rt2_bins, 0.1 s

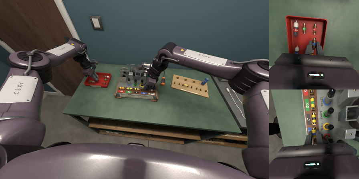R 534 -18 117, 0 31 -95, 100 1 0, 13. L 619 383 69, 0 -21 -98, -100 1 0, 13. Base. Camera 132 11 612, 60 6 -80, 11 -99 0

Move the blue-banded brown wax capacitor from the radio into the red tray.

0 128 129 125 128 128 128 254 128 128 128 128 128 128 254 128 128 128
